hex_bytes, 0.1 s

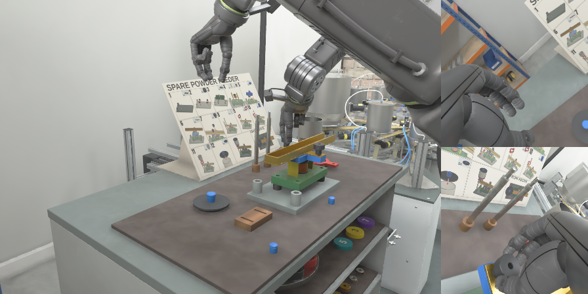R 173 253 928, 0 100 6, 1 -6 100, 20, tips 13 22 104, 21 56 105, 4 54 105, -8 35 47, -18 35 43. L -12 76 746, 0 100 0, 75 0 -66, 25, tips 13 -21 105, 20 -58 105, 5 -58 105, -8 -34 56, -18 -33 50. Base. Camera 397, 0 29 96, 100 0 0

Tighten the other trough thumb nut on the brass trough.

80280B7ED8028116B8BCD800800800800800800800800800800800800800800800800800800800800800B05800800800800800800800800800800800800800800800800800800
